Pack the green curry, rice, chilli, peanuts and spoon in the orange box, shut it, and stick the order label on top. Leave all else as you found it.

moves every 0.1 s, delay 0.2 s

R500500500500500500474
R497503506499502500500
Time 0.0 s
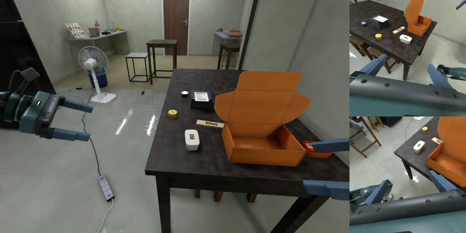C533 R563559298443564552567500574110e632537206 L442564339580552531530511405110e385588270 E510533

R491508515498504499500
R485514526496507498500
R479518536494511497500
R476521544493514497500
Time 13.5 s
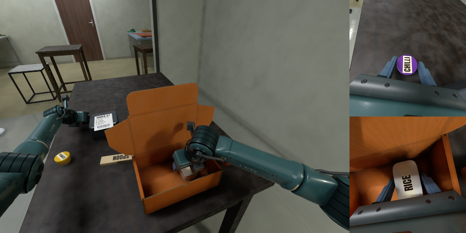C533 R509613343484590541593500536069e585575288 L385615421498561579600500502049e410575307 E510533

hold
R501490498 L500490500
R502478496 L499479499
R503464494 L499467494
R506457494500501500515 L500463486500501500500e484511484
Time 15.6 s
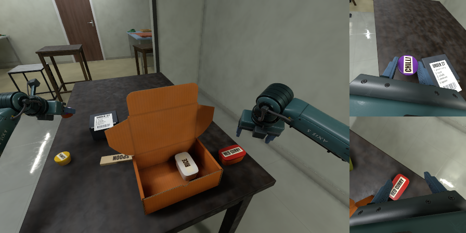C533 R572592356518590540591500459084e608563278 L386588395504562579600500495049e390584283 E510533

R500500500500500500500
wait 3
R499500500
hold
R499500500
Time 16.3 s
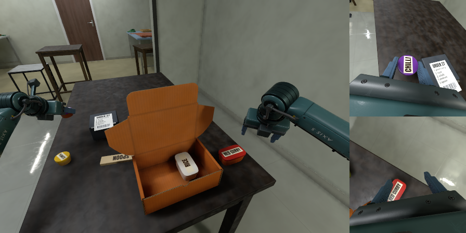C533 R574591357519590540590500456084e608563278 L386588395504562579600500495049e390584283 E510533

hold
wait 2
R500498500 L500498500
R500492500e500492500 L500492500e500492500
R500484500e500483500 L500483500e500484500
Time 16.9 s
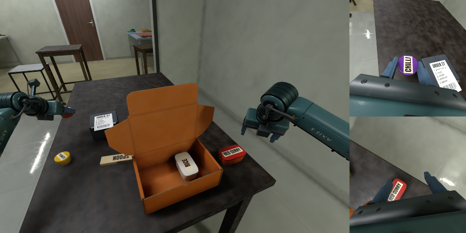C533 R574591357519590540590500456084e608563278 L386588395504562579600500495049e390584283 E510533

R500476500e499478501 L500475500e500478500
R500474499e499477501 L500474500e500477501
R500476500e499477501 L500475500e500477500
R500477500e500477500 L500477500e500477500
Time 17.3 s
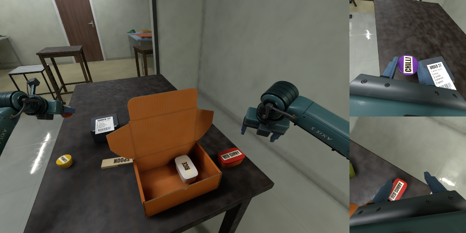C533 R574590357519590540590500456084e608561278 L386587395504562579600500495049e390582284 E510533

R501477500e500477500 L500477500e500477500
R500478500e500477500 L500479500e500478499
R500484500e500480499 L500483500e501480498
R500492500e500488499 L500492500e501488498
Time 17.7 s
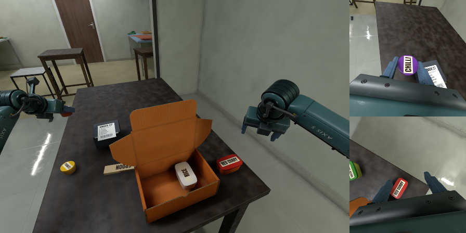C533 R574590357519590540590500456084e608561278 L386586395504562579600500495049e390582284 E510533

L500498500
hold
hold
hold
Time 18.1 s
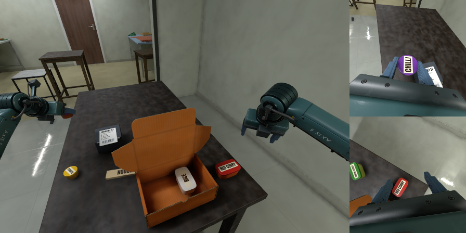C533 R574592357519590540590500456084e608563278 L386589395504562579600500495049e390584283 E510533

hold
B501498505
B504492516
B508486530
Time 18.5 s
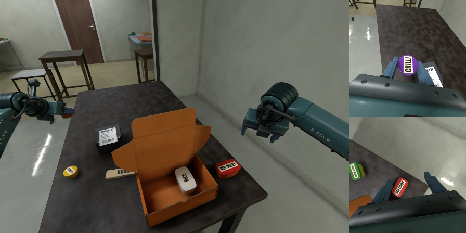C533 R574592357519590540590500456084e608563278 L386588395504562579600500495049e390584283 E510533

B512479542
B515474552
B518470562
B520468568
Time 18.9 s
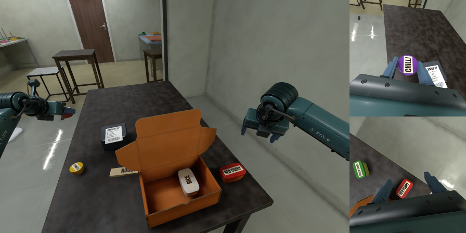C533 R574592357519590540590500456084e609563278 L386588395504562579600500495049e390584283 E510533

B521466572
B522465573
B521466572
B520468568
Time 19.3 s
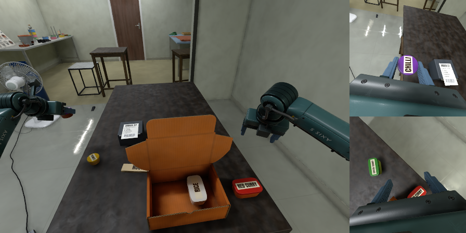C533 R574592357519590540590500456084e609563282 L386588395504562579600500495049e391584281 E510533

B518471561
B515475553
B512480542
B508486530
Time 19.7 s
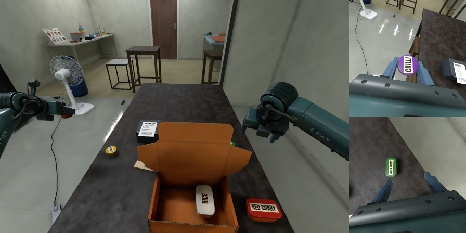C533 R574592357519590540590500456084e608563278 L386588395504562579600500495049e390584283 E510533

B504492516
hold
hold
hold
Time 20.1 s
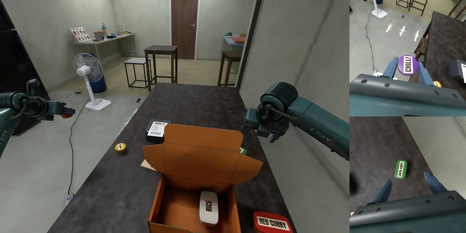C533 R574592357519590540590500456084e608563278 L386588395504562579600500495049e390584283 E510533

hold
hold
E496509
E485532
E471560
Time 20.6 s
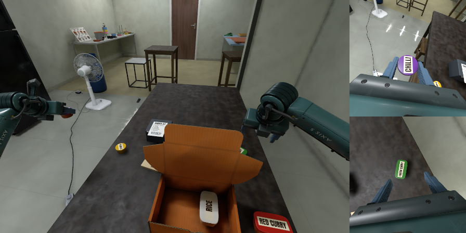C533 R574592357519590540590500456084e608563278 L386588395504562579600500495049e390584283 E510533

E462580
E463578
E475555
hold
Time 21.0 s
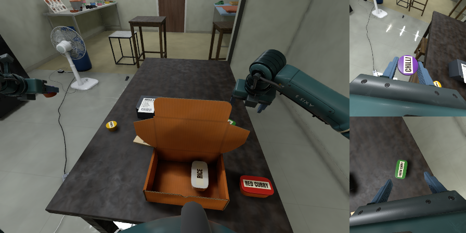C549 R556586368514590542595500468084e601557294 L365583381494562579600500508049e384579271 E502549

hold
hold
hold
hold
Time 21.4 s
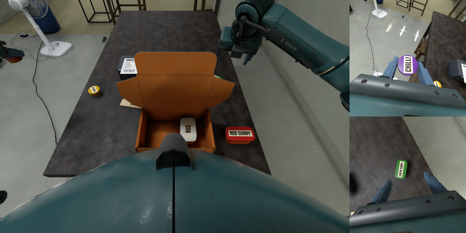C555 R550584372512590543596500473084e598556300 L358581376490562578599500512049e382577267 E500555

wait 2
Re503490501
Re507479501
Re508473501
Re506473501
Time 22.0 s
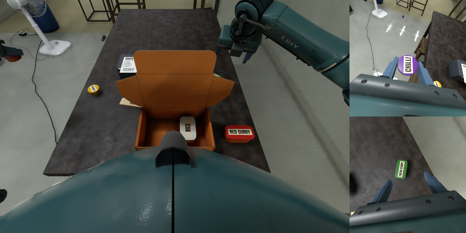C555 R550584372512590543596500473084e599551301 L358581376490562578599500512049e382577267 E500555

R500499500e504472501
Re504472500
Re503473500
Re501474499 Le500500501
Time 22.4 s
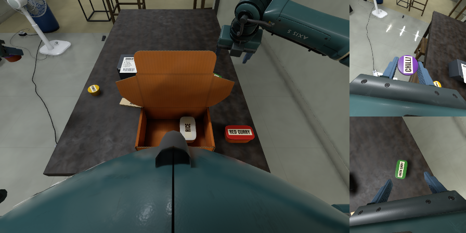C555 R550584372512590543596500473084e601540301 L358581376490562578599500513049e382576267 E500555

Re500474499
R500500500
hold
hold
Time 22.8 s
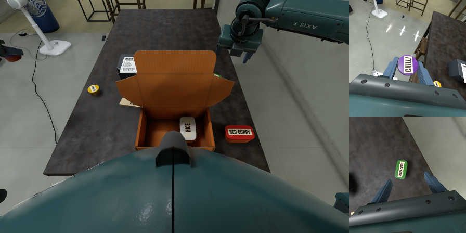C555 R550584372512590542596500473084e602531301 L358581376490562578599500512049e383577267 E500555

R500501501 L502500499
R498507504500503500500 L509502492500503500500
R495516508500507500500 L519506484499505501500
R491527514500512500500 L531510475499509501500
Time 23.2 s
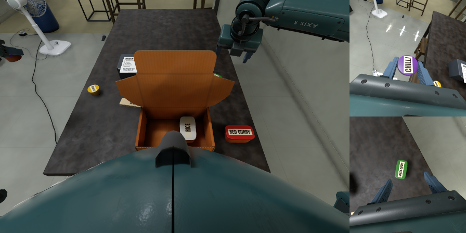C555 R550585373513590542596500471084e601531301 L360581375491562578599500511049e382578266 E500555

R488535519500516500500 L541512468499511502500
R486540521501518500500 L546513464499512502500
R487538520501517500500 L546513464499513501500e505515464
R489531516500514500500 L547514463498513501500e508515466
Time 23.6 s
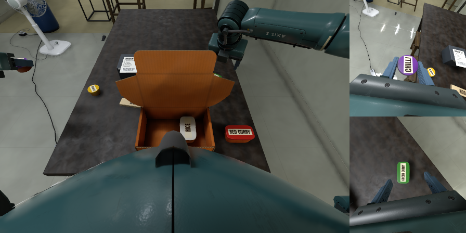C555 R545598380521590538588500452084e589538308 L375585362501563578600503497049e381583252 E500555

R493521511500510500500 L547515463498513502500e508514466
R496510505501505500500 L546514463499513502500e509512467
R499503502 L547514463499513501500
R500500500 L548513464498513501500
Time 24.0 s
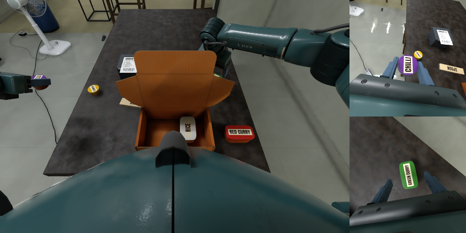C555 R542608385526590535579500439084e578544312 L394591347513564576598505479049e384588237 E500555

L548513467498513501500
L550512472499513501500
L553511476499513500500
L554508482499512500500
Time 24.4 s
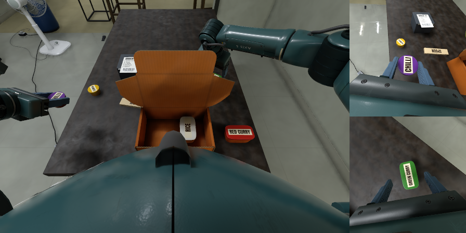C555 R542608385526590535579501439084e578544312 L414597332525566571592506461049e389591226 E500555

L556507487499511499500
L557505493500511499500
L559504497500512498500
L561503499500512498500e515516526
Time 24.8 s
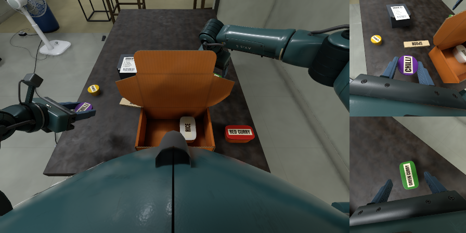C555 R542608385526590535579501439084e578544312 L437600326537566565585505447049e391594227 E500555

L561503500500511498500e521519529
L562503501500511498500
L561503501500511498500
L560503500500511498500
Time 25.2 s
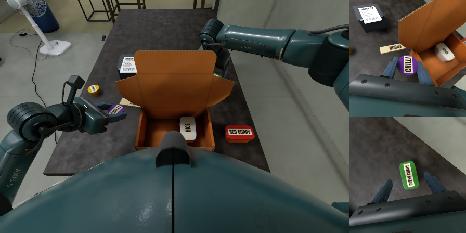C555 R542608385526590535579501439084e578544312 L463601325549565558575503434049e400601239 E500555

L560503500500511498500
L561503500500511498500e536513526
L560503500500511498500e538511524
L559503500500511498500
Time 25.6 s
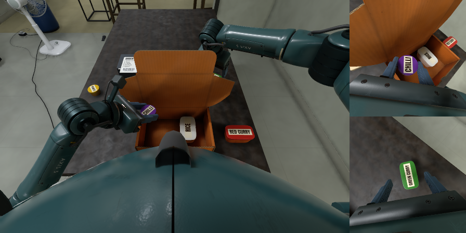C555 R542608385526590535579501439084e578544312 L488602325559564550564501423049e413607251 E500555

L556505501500511498500
L545514503500509498500
L530523506500506499500
L514531508
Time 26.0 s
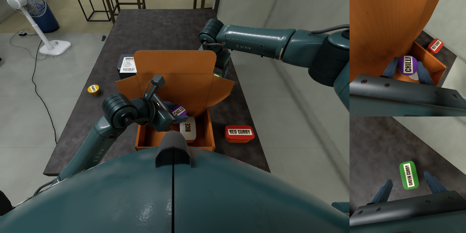C555 R542608385526590535579501439084e578544312 L512607326568562540551500414049e426609259 E500555

L503532509
L499526505
L498515502
L499506500
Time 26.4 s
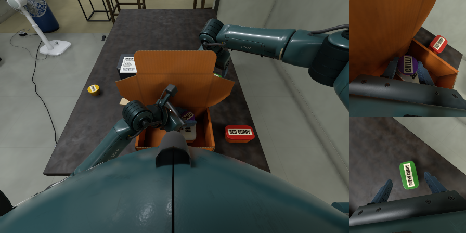C555 R542608385526590535579501439084e578544312 L514618328568562539550500413049e427610258 E500555

hold
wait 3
R500500501
hold
hold
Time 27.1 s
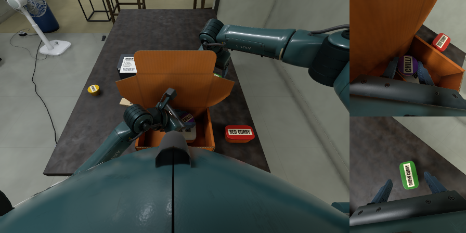C555 R542608385526590535579501439084e578544312 L514618328568562539550500413049e427610257 E500555

hold
L500501500500500500510
hold
hold
hold
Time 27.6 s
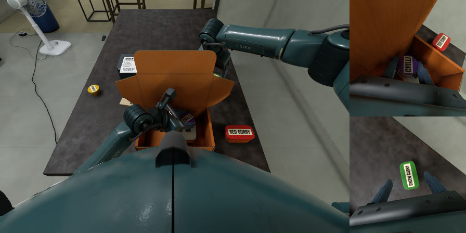C555 R542608385526590535579501439084e578544312 L514619328568562539550500413059e427610257 E500555

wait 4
L501499501
hold
L500500501
hold
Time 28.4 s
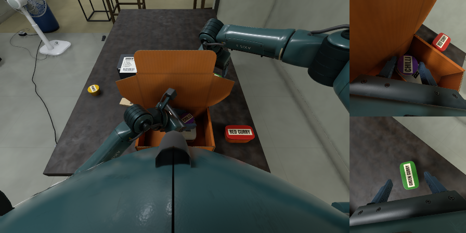C555 R542608385526590535579501439084e578544312 L514618329568562539550500413059e427610257 E500555

hold
R502507501
R503515503
R504527504
R505533505499500499500
R506534505
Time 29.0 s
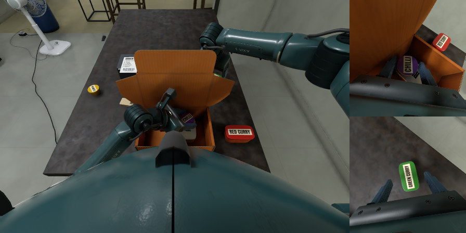C555 R543614386526590535579501439084e577547312 L514618329568561539550500413059e427610257 E500555

R504528505
R503519503
R501511502
R501505502
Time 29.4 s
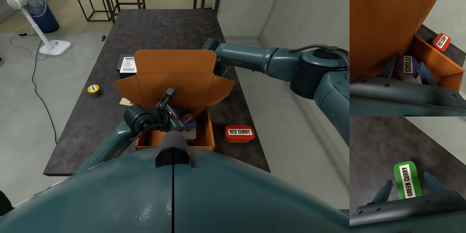C555 R545626388527590534579499439084e573553312 L514618329568561539550500413059e427610257 E500555

hold
hold
R500499500500500500470
hold
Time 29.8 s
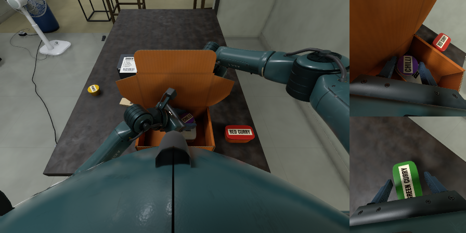C555 R545627388527590534579499439084e572554312 L514618329568561539550500413059e427610257 E500555

hold
hold
hold
hold
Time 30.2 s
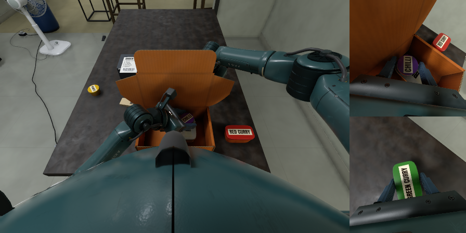C555 R545627388527590534579499439058e572554312 L514619329568562539550500413059e427610257 E500555

hold
R500500500500500500495
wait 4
R500488500 L498488497
R501476498 L495476494
R506463492501501501500e522475499 L488466491501501500500e494497505
R512458484 L478465488500503501507e486495505
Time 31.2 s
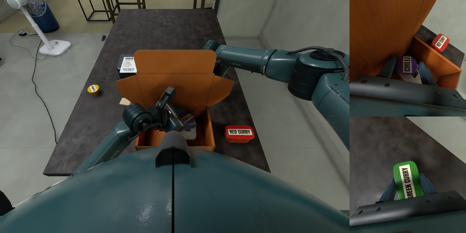C555 R545623388527590534579499439057e574552312 L513614327568562539550500413059e427610258 E500555

R521458474501502501500 L463474486500506501500e469491499
R526462466502503501500 L451487486500509501500e453487491
R529466463502503501500 L445496486500510501500e446482484
R530466463501503501500 L443496486501511501500e446477480
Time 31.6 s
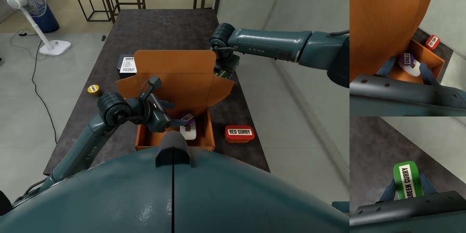C555 R554604376527589536577503437057e591541307 L496603322571562533541501409066e415606257 E500555

R530466463501503501500 L442496486501511501500e449474477
R529467462501503501500 L443496486501511501500e454472476
R526469461501502500500 L444496488500510502500e460471477
R520472461500500500500 L446496491500510502500e468472480
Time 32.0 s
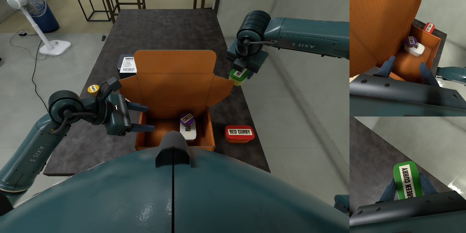C555 R565592362527589537575505434057e609533295 L475601317574563524529503404066e393596248 E500555

R511478459499496499500 L451498499499510501500
R503485456498492498500 L458499508499510501500
R494492454497488497500 L468500519498510501500
R486497455495486497500 L477501529497509501500
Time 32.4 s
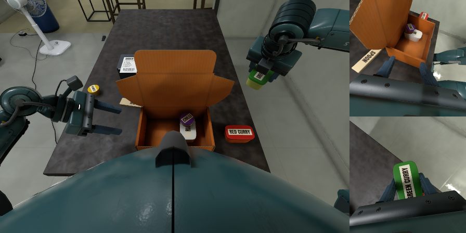C555 R570583345526589538579503438057e619530283 L455600316575565513515503401066e383586244 E500555

R477502456494484497500 L486502540497509500500
R470506460495484497500 L492503548496509500500
R464509466496484498500e488498516 L497505554496508501500
R460510474497486499500e479496525 L500507554497508502500
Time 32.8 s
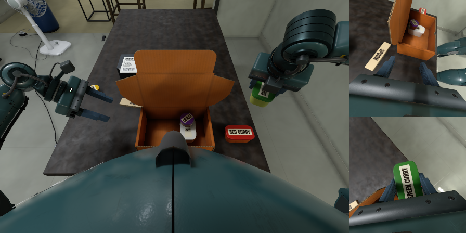C555 R562583327522590538590496457057e621530281 L448601332576565500501498400066e387585262 E500555

R459510483498489500500 L505515551500509502500
R463509491499492500500 L510524544502510503500
R471507496500494500500 L512527534504509504500
R481505498 L510523523504506503500
